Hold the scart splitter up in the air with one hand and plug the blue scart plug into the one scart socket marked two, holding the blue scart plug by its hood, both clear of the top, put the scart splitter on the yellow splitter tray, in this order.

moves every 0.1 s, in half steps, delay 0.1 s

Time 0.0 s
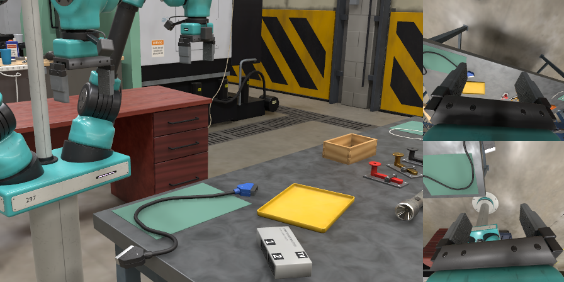C516 R437543482500600500437500422094 L488542614500600501564500577094

hold
R506504500498496501500
R516510500497488505500
R533520496493476511500
R552530493490464516500
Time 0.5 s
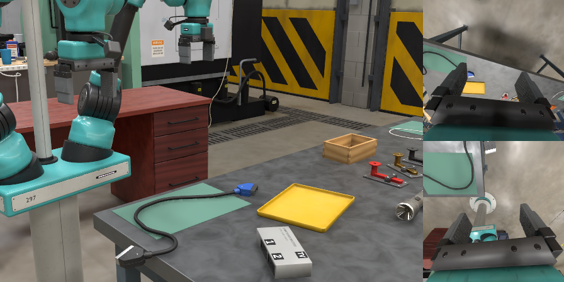C516 R439545482497600498442496418094 L488542614500600501564500577094

R569542492485452520500
R580550490482442523500
R586552490482438525500
R590552489482438525500
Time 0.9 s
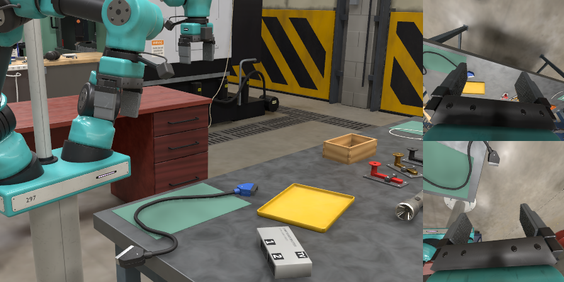C516 R455554480485597483479480404094 L488542614500600501564500577094

R593550490482438525500
R593550487481438527500
R595550488479438525500
R595550488482438525500
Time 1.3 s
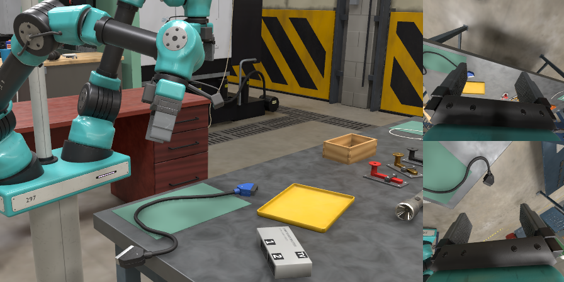C516 R473563478478591465523470408094 L488542614500600501564500577094

R596550487481438527500
R598550486481438527500
R598548489481438527500
R596550490481436527500
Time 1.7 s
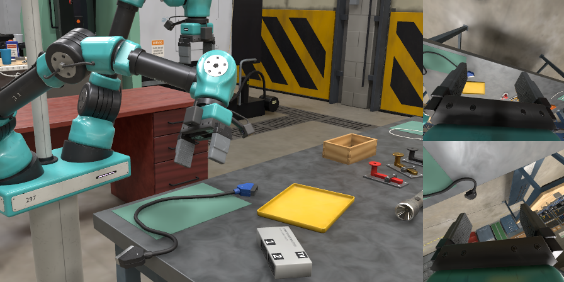C516 R494574475482581444567468433094 L488542614500600501564500577094

R592548491482438525500
R590548489482438523500
R589550491481436524500
R584550492480436522500
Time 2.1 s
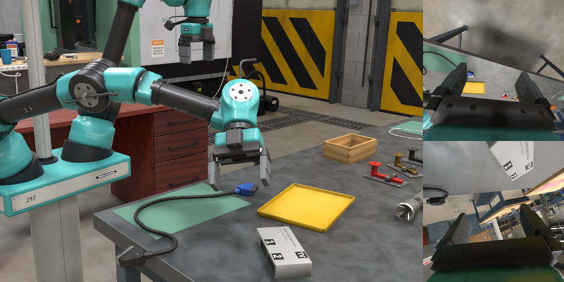C516 R514585473498570429595479476094 L488542614500600501564500577094

R577550495481440521500
R567546499481448518500
R550538500486462512500
R528530500492476506500
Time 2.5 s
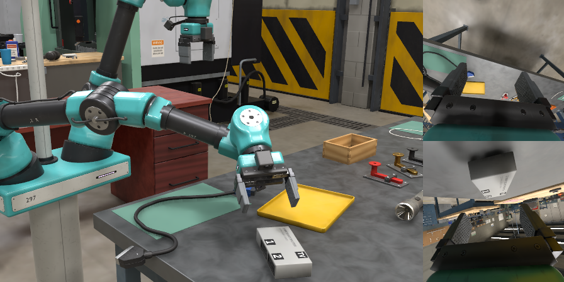C516 R531596473519561423598496521094 L488542614500600501564500577094

R512518498
R504510499498496501500
hold
hold
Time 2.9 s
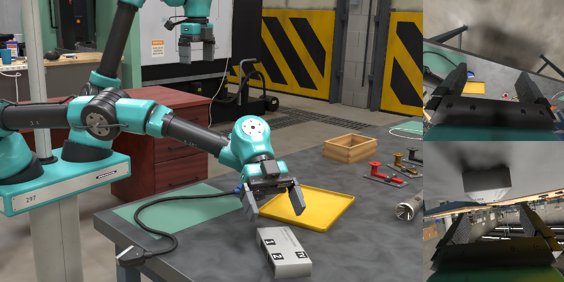C516 R535601473525559423595500532094 L488542614500600501564500577094

hold
R500516500
R500534500500498497500
R500556500
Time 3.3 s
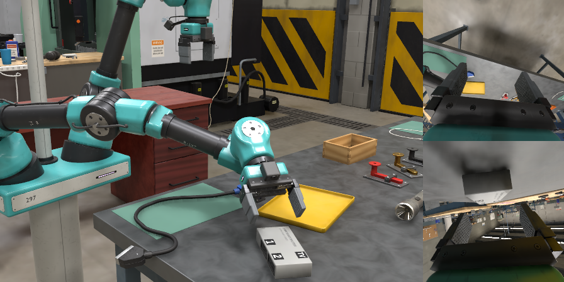C516 R535603473526559423595500532094 L488542614500600501564500577094

R500562500500498500500
R501554502
R499526498
R500510500
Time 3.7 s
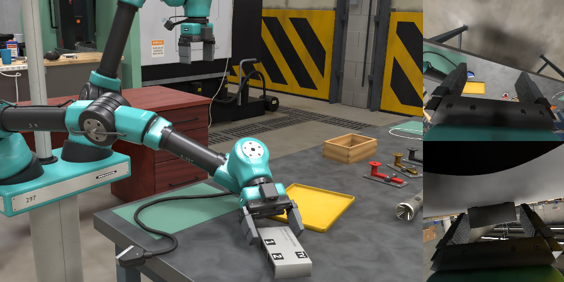C516 R535614473527559424594500533094 L488542614500600501564500577094

hold
hold
R500500500500500500460
R500500500500500500460
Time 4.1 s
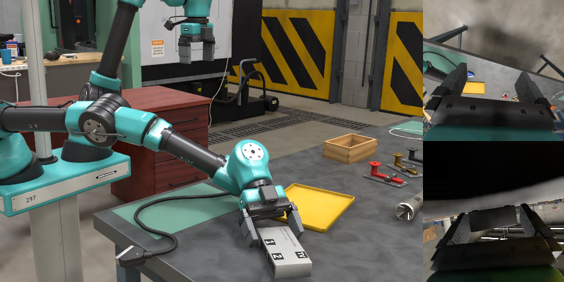C516 R535615473527559424594500533094 L488542614500600501564500577094

R500500500500500500460
R500500500500500500460
R500500500500500500490
R500500500500500500490
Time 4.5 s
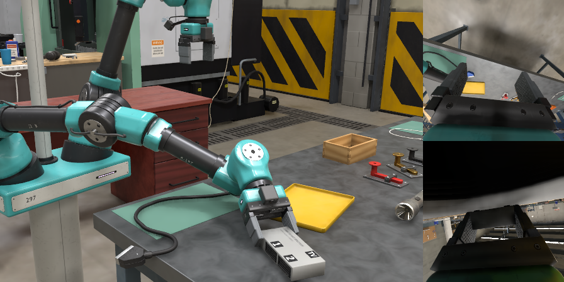C516 R535615473527559424594500533070 L488542614500600501564500577094

R500500500500500500490
R500500500500500500490
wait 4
R490494503500496500500
R476490509500492500500
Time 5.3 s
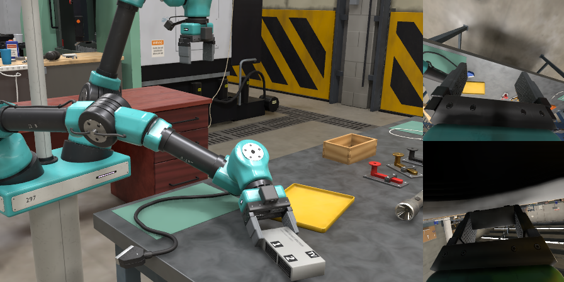C516 R535615473527559424594500533069 L488542614500600501564500577094

R462488514500488500500
R453492519500484500500
R446494522502482499500
R435500526503480500500
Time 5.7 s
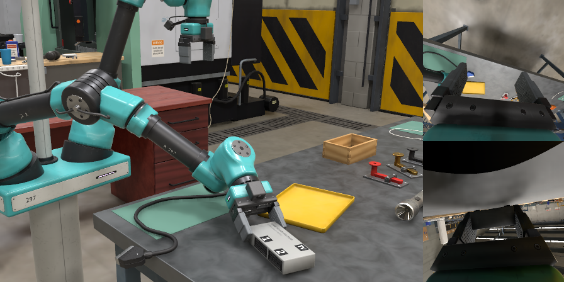C516 R529613475532558425592500540069 L488542614500600501564500577094

R428504529501478502500
R440508525500480500500
R460510518500486500500
R478506508501492502500
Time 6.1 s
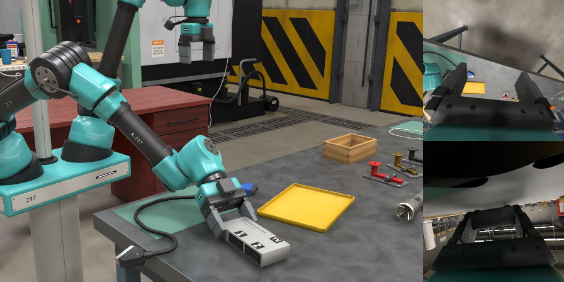C516 R515613481543558431585500553069 L488542614500600501564500577094

R490504503500496500520
hold
R498502501
hold
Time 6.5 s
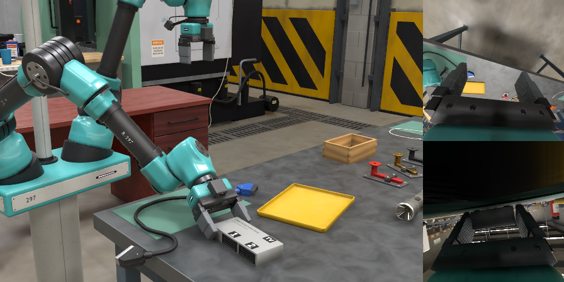C516 R511615483547558434581500558079 L488542614500600501564500577094

hold
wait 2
R497488503502502499505 L504506492
R495470504503504497500 L509516482501498502500
R494444508506510492500 L519532463502494506500
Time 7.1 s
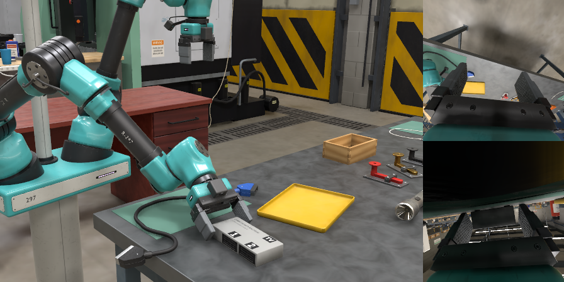C516 R510614483547558434582500558090 L488543614500600501564500577094

R492430512511520485500 L527548446504490507500
R494434508519536473500 L533560430505488509500
R498454501528550461500 L536564425506488510500
R502476496531556456500 L536562428505488509500
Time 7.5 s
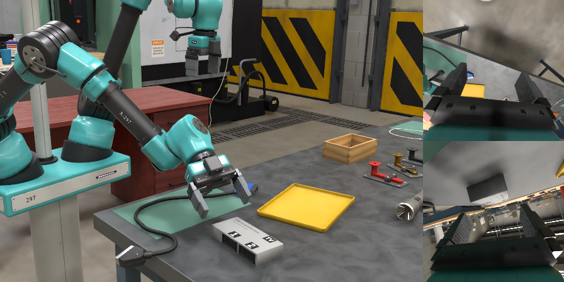C516 R509601485544559432589484543094 L493552603494600503558501581094

R503486495531558456500 L533558433504488507500
R502496493531558456500 L531554437504490507500
R504500492531558456500 L529554439504490507500
R504500492531558456500 L529556439504490507500
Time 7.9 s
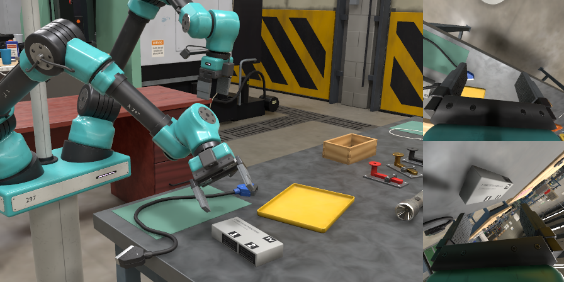C516 R509597484534562430586449496094 L501565588487599506551501586094

R502500493531556456500 L529554442504490507500
R504504492531556456500 L529554439505490509500
R505504493531556456500 L531556437505490509500
R505504493531554456500 L531556437504490507500
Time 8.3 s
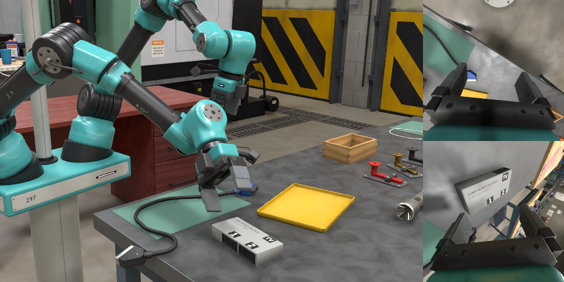C516 R510597482527569432552431450094 L507577574480598509544501590094

R505502493531556453500 L531554437504490507500
R506506492532556455500 L529552439504490507500
R508508494532556455500 L528552440502490506500
R506510492532556455500 L526552444502490506500
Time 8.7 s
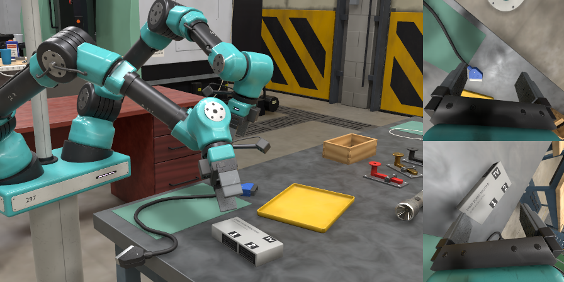C516 R511598480525576439500437422094 L514589560473596510537501593094

R508508491531556456500 L524550451502492506500
R508508491531554456500 L519546460501492504500
R508506494531554456500 L514542467501494502500
R506504492529550460500 L509534477501496502500
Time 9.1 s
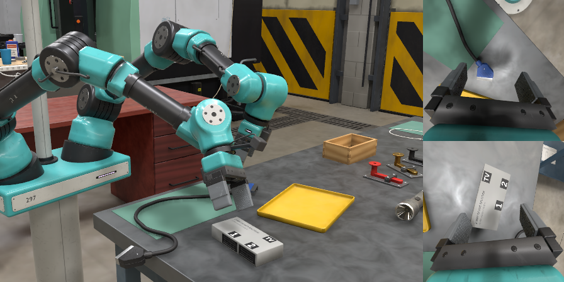C516 R513600479527580446453462420094 L519599550469594510531500595094

R508504494524542467500 L506528485
R505502496516530476500 L503516495
R503500497510516484500 L500510497
R502498499505506493500
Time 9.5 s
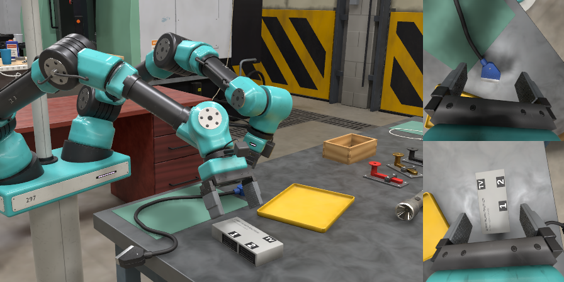C516 R514601477532582452422495438094 L521606546467594510529500596094

R500500500502502499500
hold
R500500500
hold
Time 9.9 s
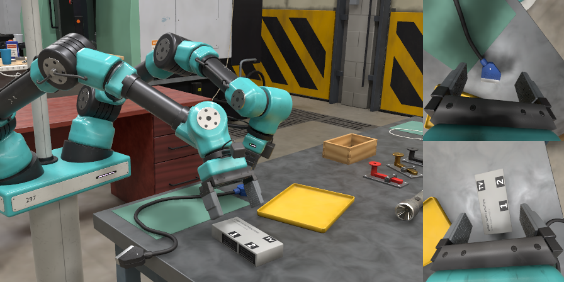C516 R514601477534582453418501442094 L521606546468594510529500596094

hold
R503516495 L500512500
R507532489 L499526498501500502478
R507554489498500501500 L497540500
R505564493 L497544500
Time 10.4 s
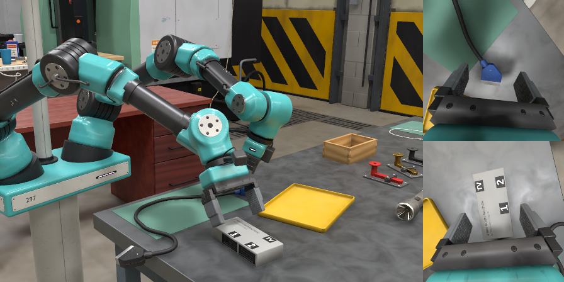C516 R515606476534582453418501442094 L521610546467594510529500596084

R500554497 L500534500
R500528500 L500518500
R500510500
hold
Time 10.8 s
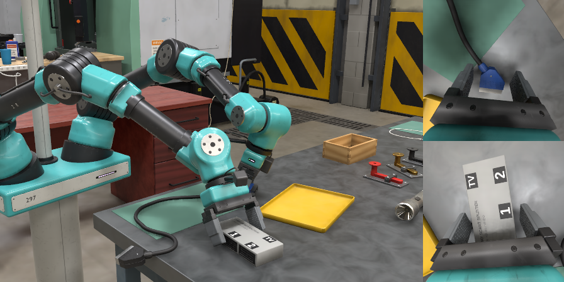C516 R516616475533582453418500442094 L520616546467594510529500596072

L500500500
R500500500500500500460 L500502500500500500460
R500500500500500500460 L500500500500500500460
R500500500500500500460 L501500502500500500460
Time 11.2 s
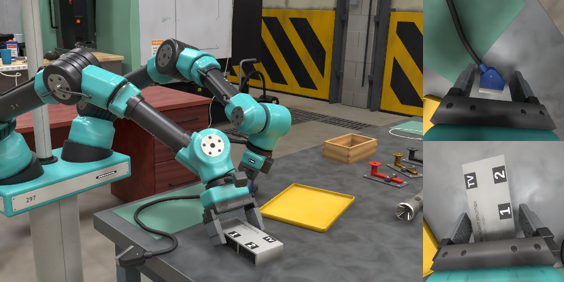C516 R516616475533581453418500442086 L520616546467594510529500596064

R500500500500500500460 L500500500500500500460
R500500500500500500460 L500500500500500500460
R500500500500500500490 L500500500500500500490
R500500500500500500490 L500500500500500500490
R500500500500500500490 L500500500500500500490
hold
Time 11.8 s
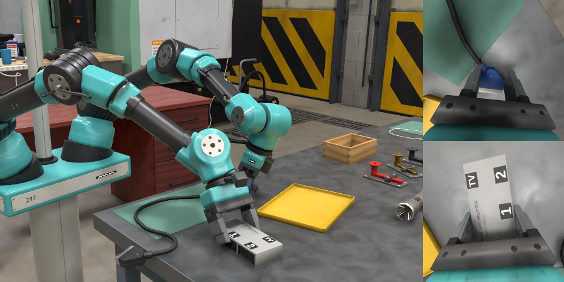C516 R516616475533581452418500442070 L520616546467594510529500596046

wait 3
R501486502502500499500 L501488502
R498470504500498497500 L504476502501496502500
R492446515502492493500 L511462504503488503500
R483430530502484490500 L519452507506480508500
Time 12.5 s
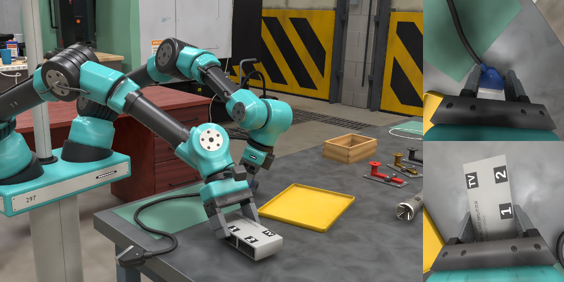C516 R516613475534581453419501442070 L521614546467594510528499596046

R476422552503478487500 L527450511508470509500
R470432567504476489500 L532462513509464511500
R469442581502476490500 L534472513506460510500
R472456591500476494500 L536482509503460510500
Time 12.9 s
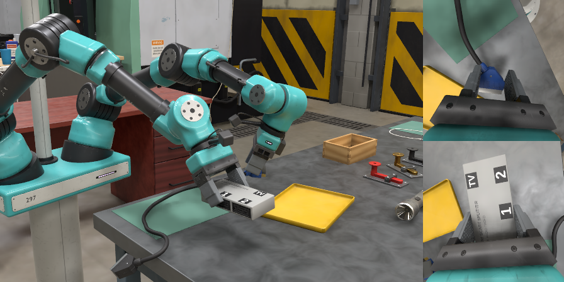C516 R510596488549578462430509429070 L527603548458591507503494600046

R480470598496476501500 L537488503498460510500
R487484597491478505500 L533498496496460508500
R494494589488482507500 L529502488494458505500
R496502579485482510500 L525506479493458504500
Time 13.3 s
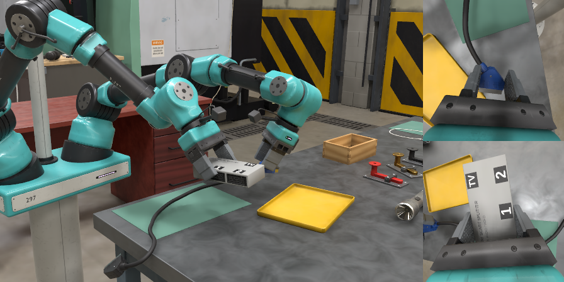C516 R506590508554577466443504418070 L535602548453588492473494596045

R495508562488482513500 L519504473494458502500
R490512547490484516500 L513506466497458503500
R481516534494482518500 L505502459501458502500
R474522522498480520500 L497502456504458502500
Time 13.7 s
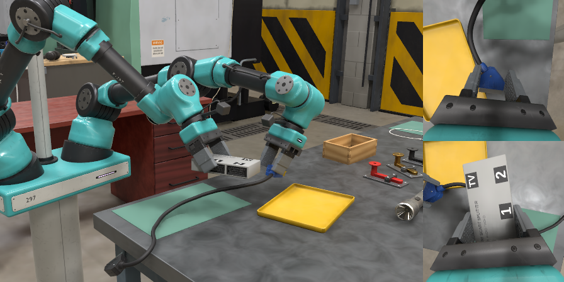C516 R504592521550580466454491411070 L538603542456587475445496583045

R465526514504478520500 L484498450504458502500
R459530513510476521500 L479498450507460502500
R453528513516474516500 L472496448510462502500
R453526516519474510500 L466496447510462502500
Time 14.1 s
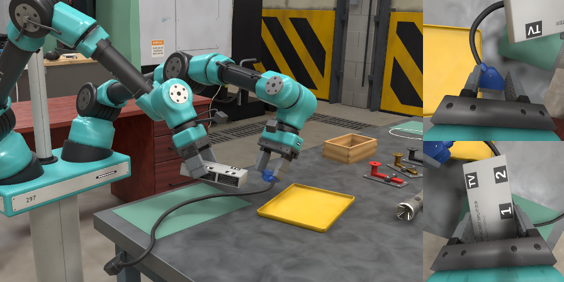C516 R497597524544587476470489405070 L535603533463587468425492565045

R459518516518474503500 L460492450508464504500
R463514521519474497500 L457492452510464502500
R467508523518474490500 L452492452510464502500
R472500526516476484500 L443490451508462501500
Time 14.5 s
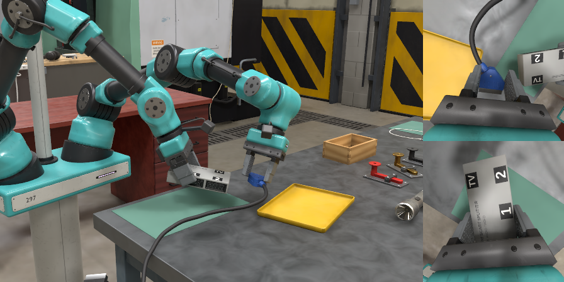C516 R488602528543590498490502401070 L527602522470589466410486542045

R479492525510480484500 L435488453508460501500
R487484522506484485500 L421484456508460501500
R496482511499490493500 L425486466508464501500
R506480498492498506500 L443488485506476500500
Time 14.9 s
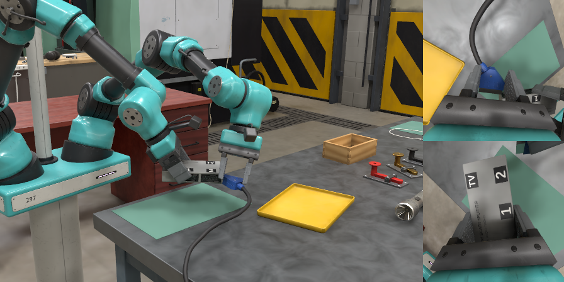C516 R483600534553584513507511401070 L510599510480592465402483510045

R512484490487506519500 L460492499503484500500
R512486490486508517500 L474494503500490500500
R511488491488508510500 L487496503
R508494494493506504500 L497500503
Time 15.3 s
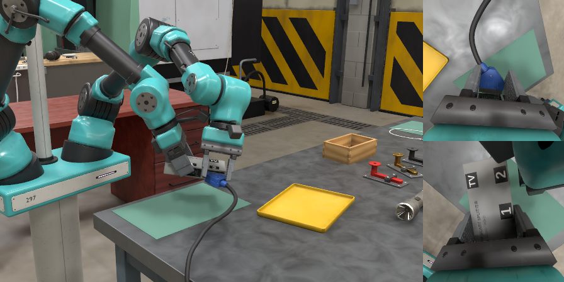C516 R485597532544590503503502400070 L502597510484592465402483499045

hold
hold
R500498500500500500500
hold
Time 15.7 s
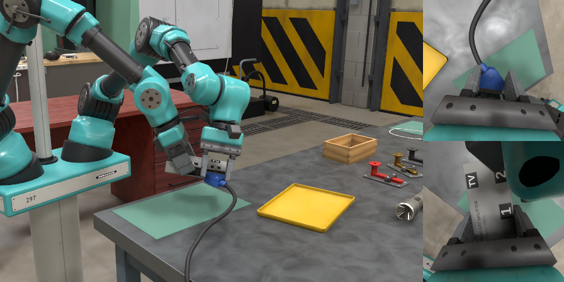C516 R486596531543590500501500400070 L502597510484592465402482500045

L500500500502498499500
hold
hold
L501500502
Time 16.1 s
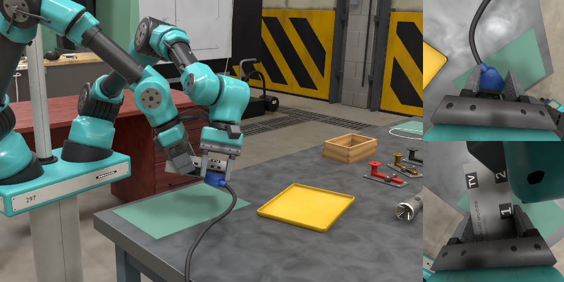C516 R486596531543590500501500400070 L502597510484592465402483499045

hold
hold
hold
hold
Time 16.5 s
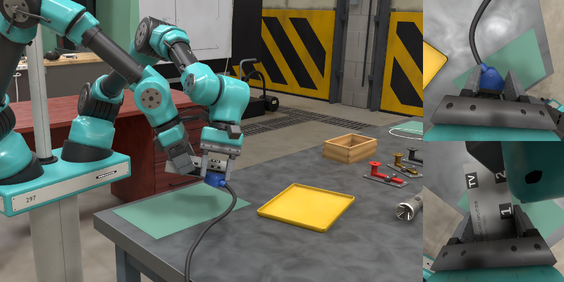C516 R486596531543590500501500400070 L502597510484592465402483499045

hold
hold
hold
hold
